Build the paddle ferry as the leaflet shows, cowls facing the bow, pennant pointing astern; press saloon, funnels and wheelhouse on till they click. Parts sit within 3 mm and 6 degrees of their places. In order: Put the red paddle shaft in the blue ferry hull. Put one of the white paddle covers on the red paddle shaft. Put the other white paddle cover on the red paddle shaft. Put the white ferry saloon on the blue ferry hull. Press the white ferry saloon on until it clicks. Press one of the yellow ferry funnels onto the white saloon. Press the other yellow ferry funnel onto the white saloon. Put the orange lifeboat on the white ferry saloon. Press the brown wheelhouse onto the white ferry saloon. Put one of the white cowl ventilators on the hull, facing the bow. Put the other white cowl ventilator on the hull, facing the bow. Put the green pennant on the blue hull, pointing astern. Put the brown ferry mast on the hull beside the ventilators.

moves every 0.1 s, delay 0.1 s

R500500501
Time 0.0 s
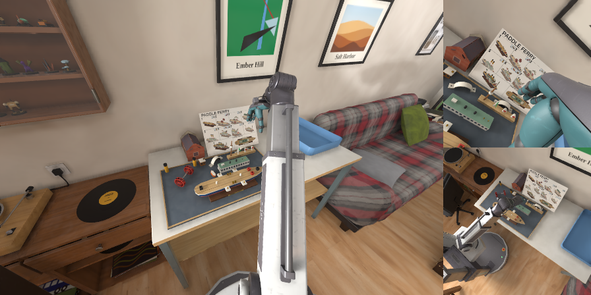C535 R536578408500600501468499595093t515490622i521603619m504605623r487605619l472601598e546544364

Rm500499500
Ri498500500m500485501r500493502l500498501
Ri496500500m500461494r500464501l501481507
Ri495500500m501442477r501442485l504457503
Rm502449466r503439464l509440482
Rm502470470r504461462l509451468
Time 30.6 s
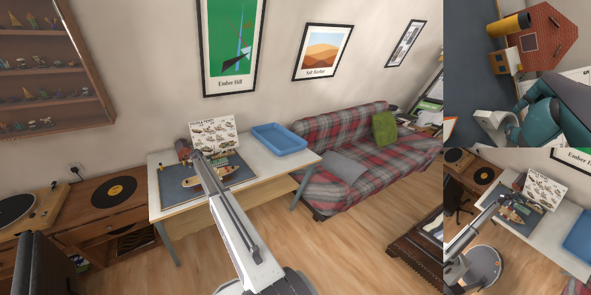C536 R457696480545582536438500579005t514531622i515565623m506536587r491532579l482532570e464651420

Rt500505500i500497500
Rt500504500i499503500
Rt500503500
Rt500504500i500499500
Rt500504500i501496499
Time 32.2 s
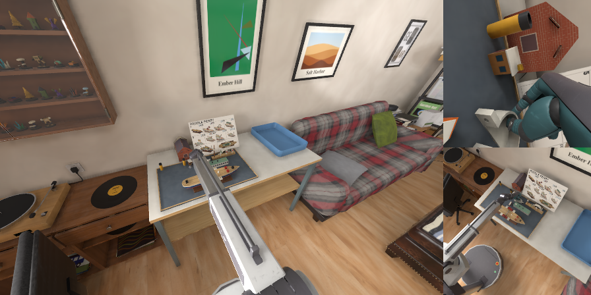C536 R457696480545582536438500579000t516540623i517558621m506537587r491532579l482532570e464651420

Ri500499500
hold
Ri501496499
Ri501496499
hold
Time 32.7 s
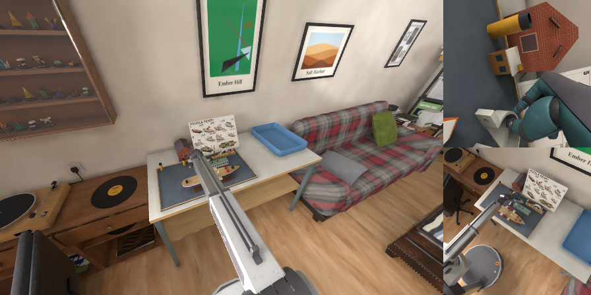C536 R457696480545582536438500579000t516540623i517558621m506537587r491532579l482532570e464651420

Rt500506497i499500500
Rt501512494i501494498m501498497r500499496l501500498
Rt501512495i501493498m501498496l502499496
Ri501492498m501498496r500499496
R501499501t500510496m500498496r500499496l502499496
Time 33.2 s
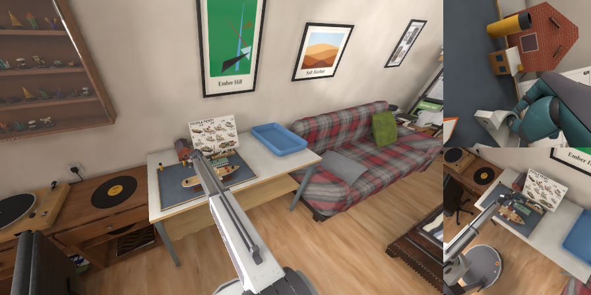C536 R457696480545582536438500579000t516542622i517557621m506537585r491531576l482532567e464651419

R501490501t500511496i501492498m500498496r500499496l501499496
R500480500t500514495i502491497m500498496r500499496l501499496
R496474494500495500500m500498496r500499496l501500496
R492474486500490500500t500515495i501490497m500498496r500499496l501500496
R488479480500486500500i501490497m500498496r500499496
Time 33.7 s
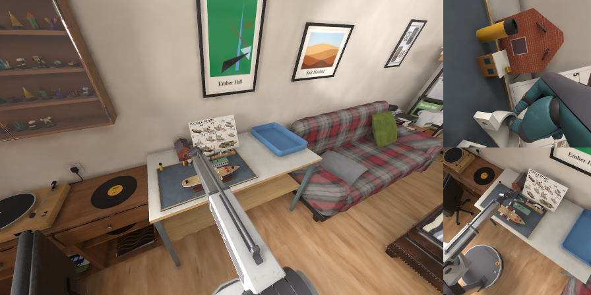C536 R456688478543582538434500575000t516542622i517556621m506536582r491530571l483530561e465643417

R485486477499483500500t500515494i501488496m500499496r500499496l500500497
R484491477500482500500t501517493i502487496m501499496r500500496
R485493477500482500500t501519491i502486495m501499496r500500496
R487496479499482500500t502520490i503484494m501499496r500500496
R488497482499483501500m500499496
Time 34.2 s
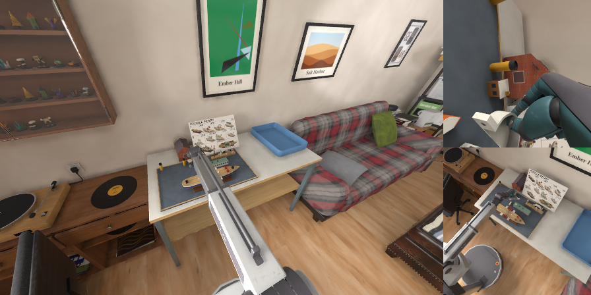C536 R447682467530581550414500552000t516543623i517556621m507536580r492529566l483531557e468638407

R490499484500484501500t501519491m500499496r500500497
R491500484500485500500m500499496
R490501484499484500500m500499496
R489501484499482500500
R490501483499481500500m500499497
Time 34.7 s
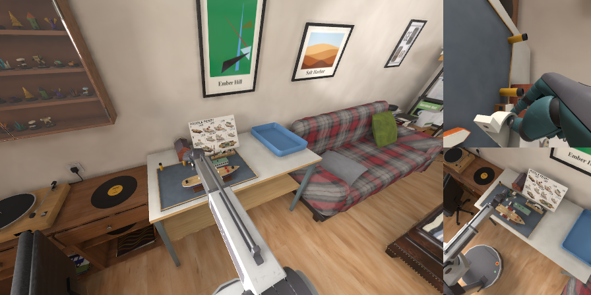C536 R441681458514581556403501524000t516543622i518556621m506535576r492529565l483531556e471638403

R490501483499481501500
R489502482499481501500t502519492m501499497
R487505481500481500500
R485509478500482500500
R484513476499482500500m500498498
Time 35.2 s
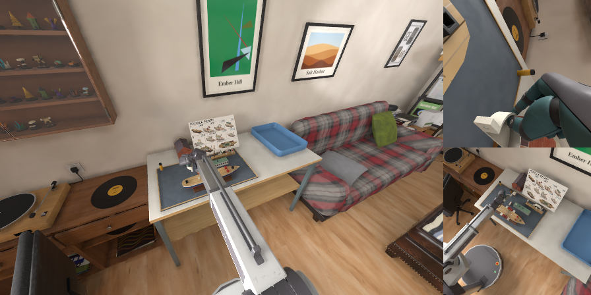C536 R434682449496581558400501492000t516543623i518556621m507535573r492529564l483531556e473638402

R484516476499482500500
R485519479499484501500
R491519486499490501500
R496518494499495500500
R499512498
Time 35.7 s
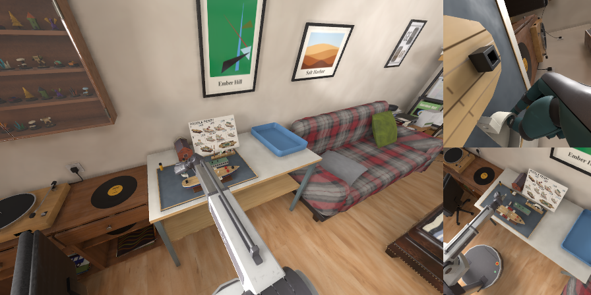C536 R426692437480581554407501464000t516543623i518556621m507534573r492529564l483531556e471647400

hold
hold
Rt503519491m500499497
hold
hold
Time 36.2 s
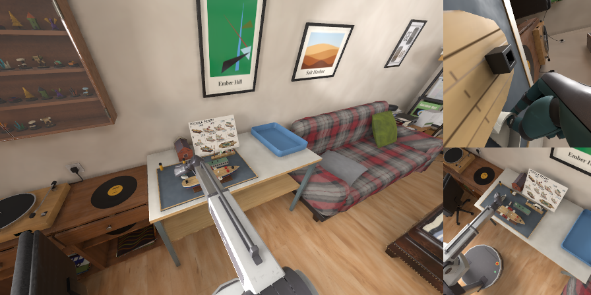C536 R425694437479582554407501463000t516543623i518556621m507534572r492529564l483531556e470648400

R501499501
R502499501
hold
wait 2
R500501500
R500503500
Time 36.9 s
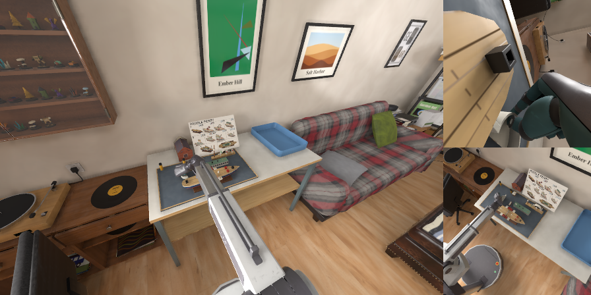C536 R425694437479582554407501463000t516543623i518556621m507533572r492529564l483531556e471648400

R501504501
R501505501
R501505500
R500505500
R500504500
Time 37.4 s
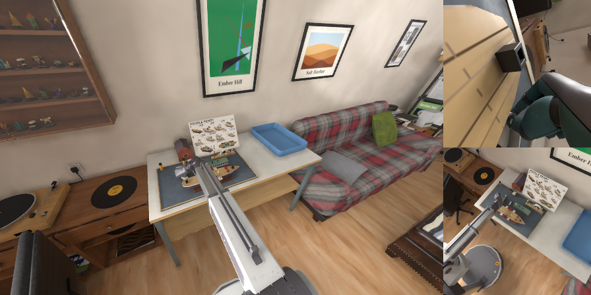C536 R425696437479582554407501463000t516543623i518556621m507534572r492529564l483531556e471650400

R501502501
R501500501t504518491
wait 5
Rt502511496i500490497m500500499r500500499
Rt500502499i500498499m500500499r500500499l500500501
Rt500499500i501500500m500500501r499500500l500500499
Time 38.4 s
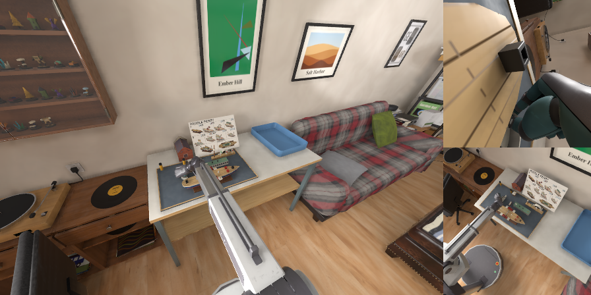C536 R425696437479582554407501463000t516543623i517557621m507533571r492529565l483531556e471651400

Ri501501500m500499500r499500500l501500500
Rt500500499m500499500r500500499l501500500
Rt501499499i500501500m500500499r501500500l500500501
Rt501496500i500503501
Rt500489500i498508502m500501506r500501504l500500502
Rt499489500i498508501m500502509r499501506l500500508
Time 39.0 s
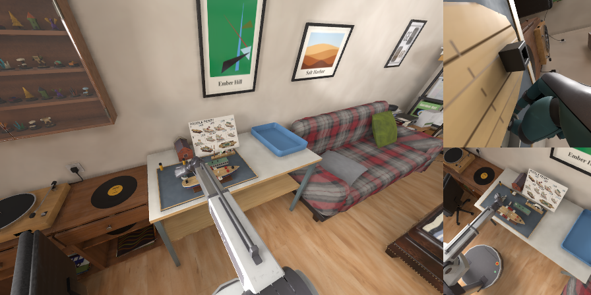C536 R426697437479582554407501463000t517539622i518560622m507533571r492529565l483530556e471651400

Rm500502509l500500508
Ri499501500m500502508r500501504l500501510
R502494498t499499500i499499500m500501507r500501503
R503485493m500501505r500501503
R504478490501503500500t499499500i499500500r499501503l500502504
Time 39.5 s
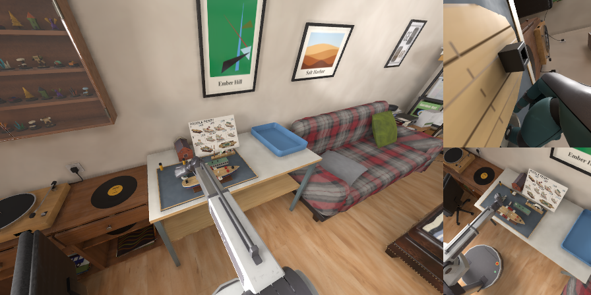C536 R426695436479582554407501463007t515529622i516566623m507536585r492530574l482531567e471648399

R503476489502507500500t500500499r499501503l500501502
R500482492503511500500t500497500i500503500m500500501l500501502
R497492497503515501500t500499500i500502500r500500501
R496498501504517501500t500497500i500503500
R495499501504518501500i500503500
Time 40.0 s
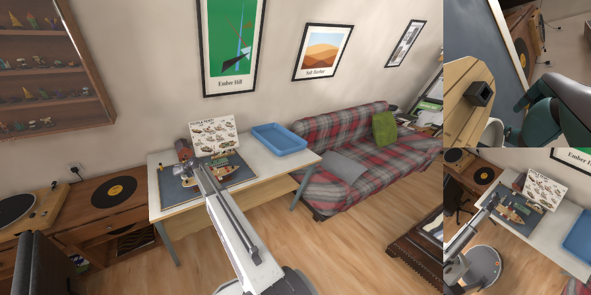C536 R423685427489579560402501481009t515528622i515568623m507536587r491532578l481532570e466641382

R495500500504518500500t500495500i500504500
R495500500505518500500t500497500
R495500501505517500500t500496500i500504500
R495500501504516500500
R496500500504515499500t501495500i500504500
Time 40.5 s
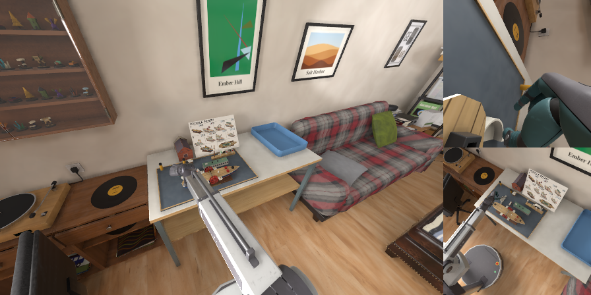C536 R424686433510575566401501514017t515523622i515573623m507536587r491532578l482532570e459644377

R497500500504515499500t501497500i500502500
R496500501503516499500t500496500i500503500
R495500502503517499500t500498500i500501500
R496500502504518498500t500496500i500504500
R496500501504518498500t500496500
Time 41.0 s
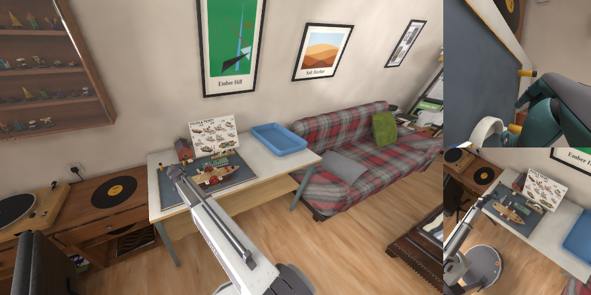C536 R422686433531570564409501542023t515518622i515576623m507536587r491532578l482532570e447646372

R496500502504518498500i500504500
R496501503504518497500t500497500
R495501503504518497500t500497500i500503500
R496500502503518497500t500496500i500503500
R495500502503518497500i500503500
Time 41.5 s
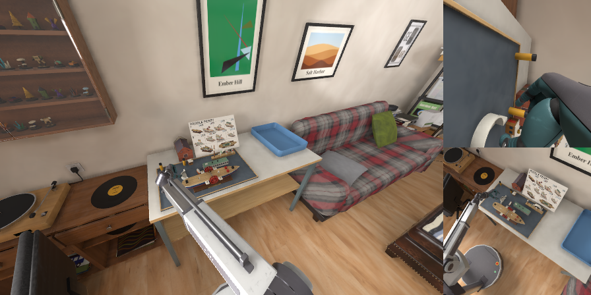C536 R420686433554564555428501570031t515513622i515581623m507536587r491532578l482532570e431649371

R495500503503518497500t500497500i500501500
R495500503503518497500i500503500
R495500503502517497500t500497500i499500500
R495501502502514497500i500503500
R497500502501510497500t500495500i500506499
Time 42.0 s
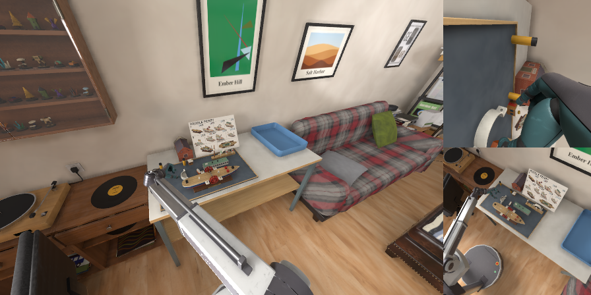C536 R418686434572559537454500589036t515509622i515585623m507536587r491532578l482532570e414651375

R499500502500506498500t500492500i500509498
Rt500492500i500509498
Rt500494500
hold
hold
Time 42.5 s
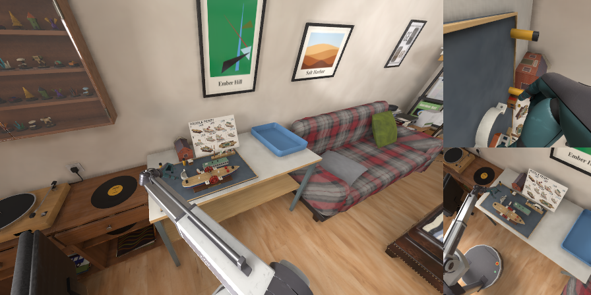C536 R418686434576557532461500592051t515500622i515595621m507536587r491532578l482532570e411652377

R505503502500498500500
R510508504501496500500
R515512506501495500500
R518515507501495500500
R518515508
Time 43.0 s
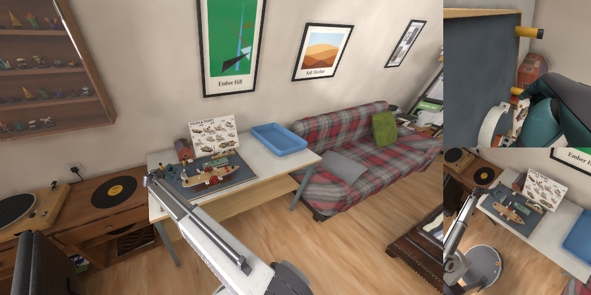C536 R422690436574556537456499590052t515499622i515596621m507536587r491532578l482532570e419656376

R516514507500498500500
R514511506
R511508505
R506505503
R503502502
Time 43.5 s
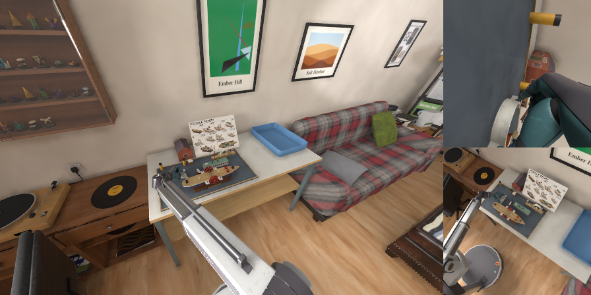C536 R429696439573556539453499588052t515499622i515596621m507536587r491532578l482532570e425661378

hold
Rt500502500i500498500
Rt500505500i500495501
Ri500497501
Rt500504500i500501500
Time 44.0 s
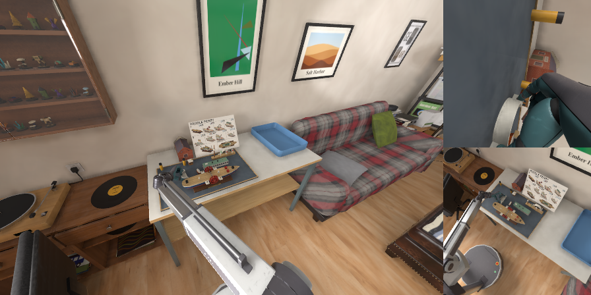C536 R429696439573556539453499588046t515503622i515592622m507536587r491532578l482532570e425661378

Rt500504500i500499500
Ri500496501
Rt500503500i500497500
Rt500503500
Ri500496500
Rt500499500i500499500
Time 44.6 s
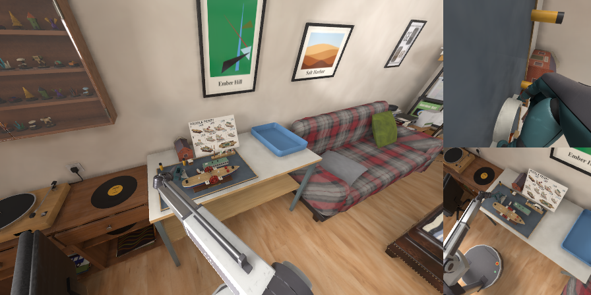C536 R429696439573556539453499588042t515507622i515591622m507536587r491532578l482532570e425661378

Rt500503500i500494501m500500498r500499498l501500499
Rt500508500i500491501m500498496r500499496l502499496
Rm500498496
Rt500511500i500491501m500498496r500499496l502500496
Rt501513499i501489501m500498496r500499496l502500496
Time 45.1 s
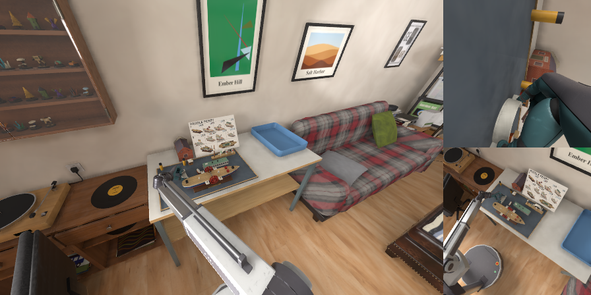C536 R429696439573556539453499588040t515506622i515588622m507534583r491531575l483531566e425661378

Rm500498496r500499496l501500496
Rm500499496r500499496l501499496
R501498500t500511499m500499496r500499496l500499496
R501489500m500499496r500499496
R500477499i500488501m500499496r500499496l500500498
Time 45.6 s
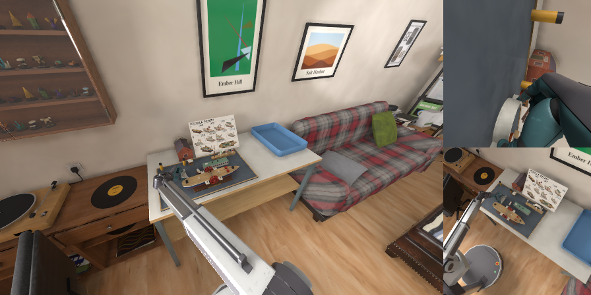C536 R429696439573556539453499588038t515508622i515588622m507532577r492529570l483530560e425659378

R498465495499498502500m500499496r500500496l500501498
R496458489498496504500
R493456480496494506500i501490501m500500498r500500496
R491458473494491508500
R489467468492489509500m500501498r500500497
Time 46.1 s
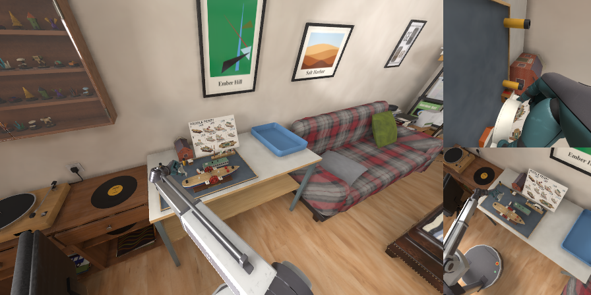C536 R427676432566563541447500585037t515507622i515587623m507531572r492529565l483531557e429638370

R489478466490488509500
R488487465489488509500
R489491465489488509500
R488493466489488509500
R488495467488487508500
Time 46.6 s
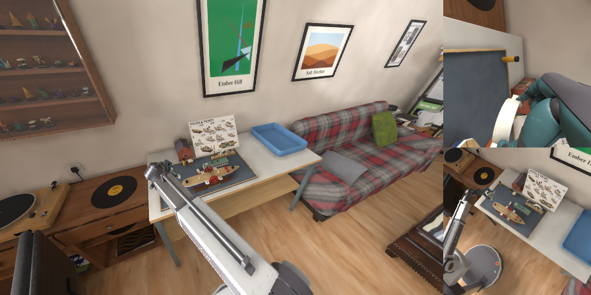C536 R419667414545579541429503571038t515507622i516587623m507532570r492529564l483531556e437625357

R488495467488487508500
R489494467488488509500
R488494466488488509500t501512500i499490501m500501499
R488495466488487509500
R488496467487487508500
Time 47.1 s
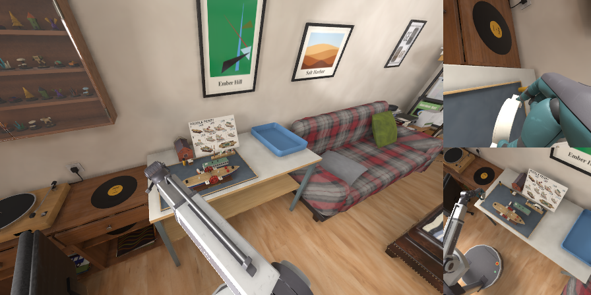C536 R409662389523592532414504551038t515507622i515587623m507532570r492529564l483531556e442616345

R488496467487488507500
R487497467486488506500
R487498467485487506500
R487499467485487505500
R487500467485488503500
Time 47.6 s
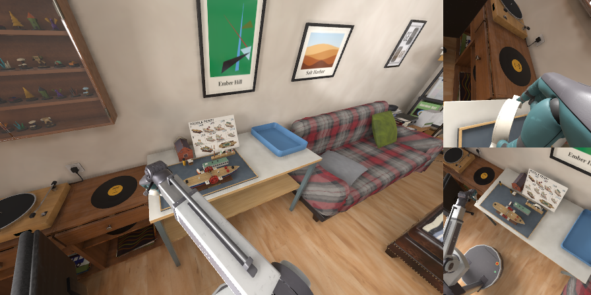C536 R401661370507599513404503528038t515506622i514587622m507533570r492529564l483531556e444613342

R486501468485488501500
R486502468485487501500
R487503469485487501500
R487503469485487500500
R486502468484488500500
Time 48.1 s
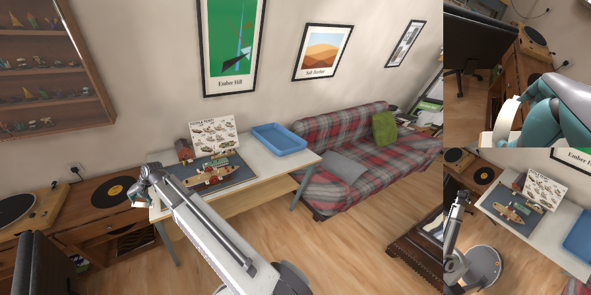C536 R394661351504599489400505504038t515506622i514587622m507533570r492529564l483531556e438614343

R485502468484488500500
R486503469485487500500
R486503469485487499500
R486503468485488499500
R485502467485488499500
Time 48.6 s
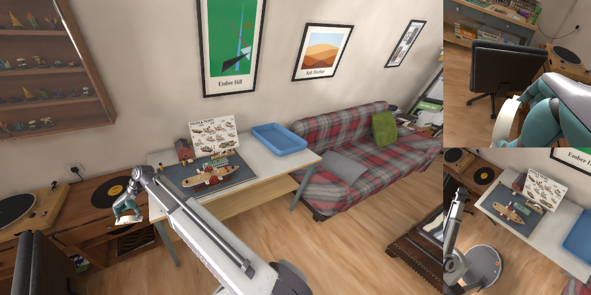C536 R386662333510593465402503480038t515506622i514587622m507533570r492529564l483531556e426619344

R484500465485488499500t499513499i501491501
R485498466486488498500
R488498473489491497500
R491498481493494497500
R495499491
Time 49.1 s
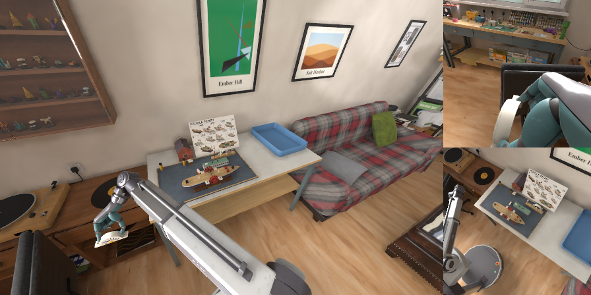C536 R380661315522583449408500461038t514507622i515587623m507533570r492529564l483531556e413623341

R499499498498499500500
hold
hold
hold
Rt502513500
B501498500
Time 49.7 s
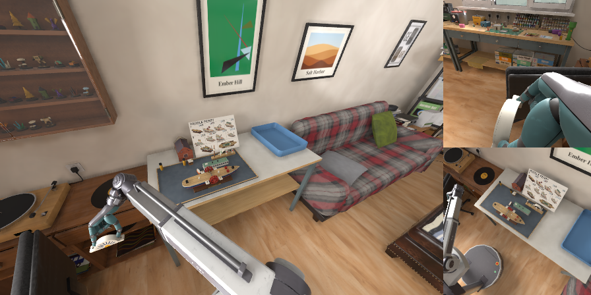C536 R379660314523582447409499459038t514507622i515587623m507533570r492529564l483531556e412623340

B503493500
B506487500
B510480500
R501500502 B514473500
B517466500
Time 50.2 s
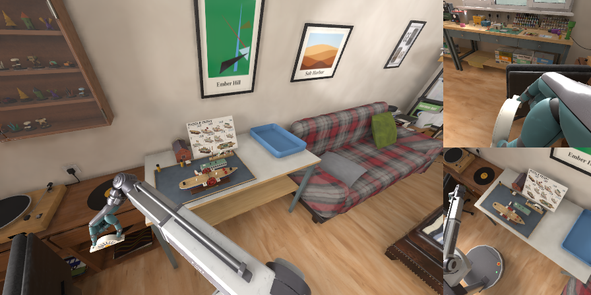C535 R390661322523582448409500459038t515506622i515587623m507533570r492529564l483531556e424624349

B519460500
B521455500
B524450501
B526446501
B528442500
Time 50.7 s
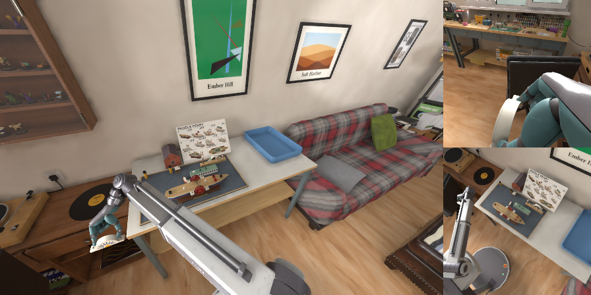C535 R390657323524582448409500458038t515506622i515587623m507533570r492529564l483531556e424620351

B530440500
B531437500
B531435500
B532434500
B532434501
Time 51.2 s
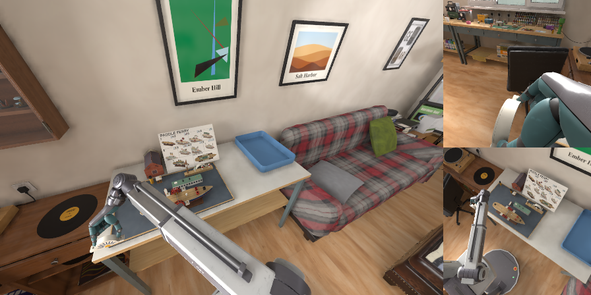C536 R391659322523582447409499460038t515506622i515587623m507533570r492529564l483531556e425622348

B531435501
B530437500
B530439500
B529441500
B527445501
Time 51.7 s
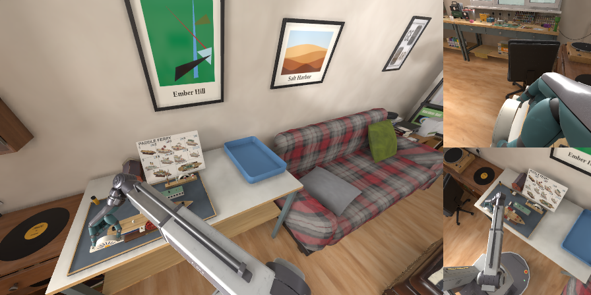C536 R391658320523582447408500460038t515506622i515587623m507533570r492529564l483531556e425621346

B525449500
B522454500
B519459500
B517465501
B514471500
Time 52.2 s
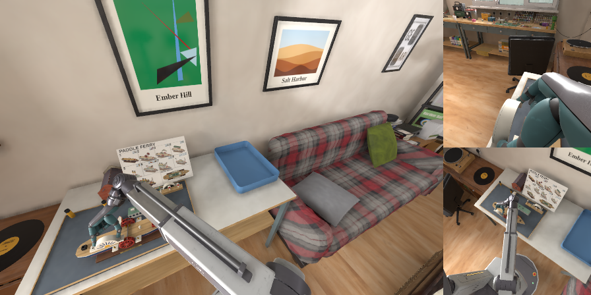C536 R387659319523582447409499459038t515506622i515587623m507533570r492529564l483531556e421622346

Rt500513499 B511478500
B508484500
B504491500
hold
hold
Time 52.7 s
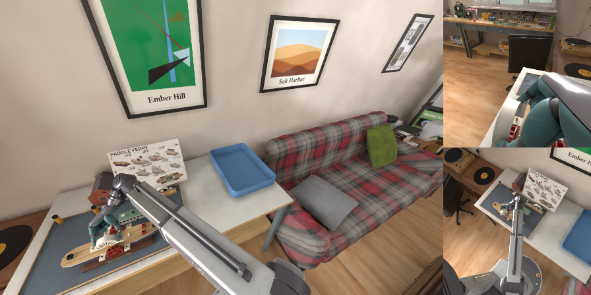C536 R384663314523582448409499458038t515507622i515587623m507533570r492529564l483531556e417626341

hold
hold
hold
R500505500501500500500
R499512499501501499500
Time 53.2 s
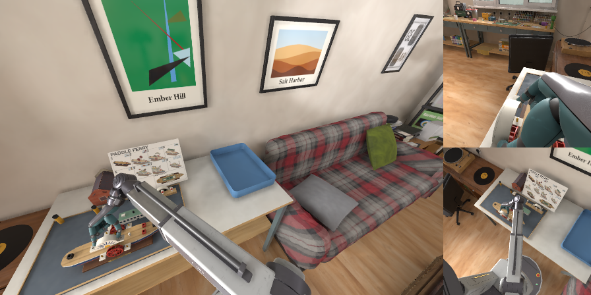C536 R384664314524582448409500458038t515507622i515587623m507533570r492529564l483531556e417626341

R500522499501501499500
R500530500
R501529500
R501522501
R501511501
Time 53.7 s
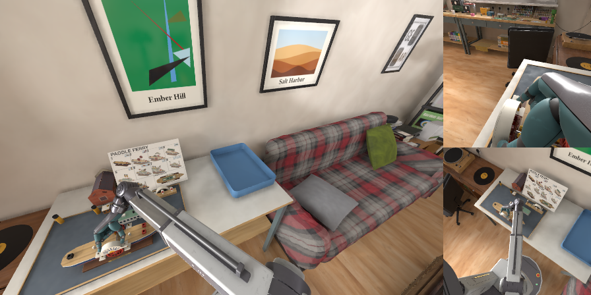C536 R384676314524582448409501459038t515507622i515587623m507533570r492529564l483531556e417635341

hold
hold
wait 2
R500500501
R499501502
R498502502500500499500
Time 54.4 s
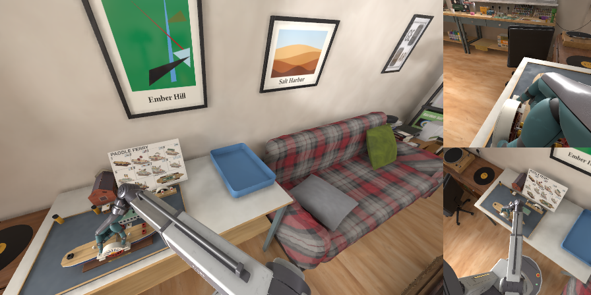C536 R384678314524582449409501459038t515507622i515587623m507533570r492529564l483531556e417638341

R499503502
R500504501
R500504501
R500504501
R501505501
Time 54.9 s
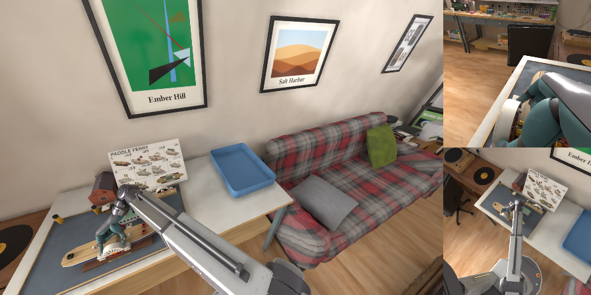C536 R383680314525582449409502459038t515506622i515587623m507533570r492529564l483531556e416639341

R501505501
R501504501
R501504501
hold
hold
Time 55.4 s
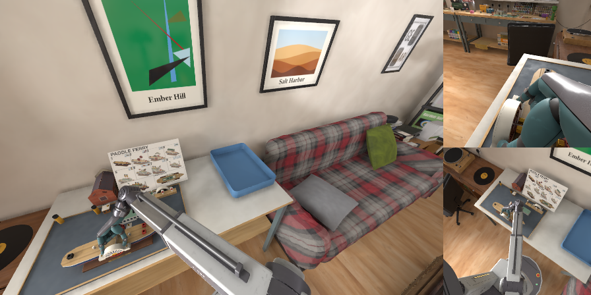C536 R383682314525582449409502459038t515507622i515587623m507533570r492529564l483531556e416641341

hold
Rt500506500i500495501r500500499
Rt500501500i500501500r500500501l500500499
Rt500499500r499500500l500500499
Rr500500499l500500501
Rt500499500i500501500r500500499l500500501
Rt500499500
Rt500495500i500505499m500500501r500500501
Rt499493500i500505499m500501508r500501505l500500505
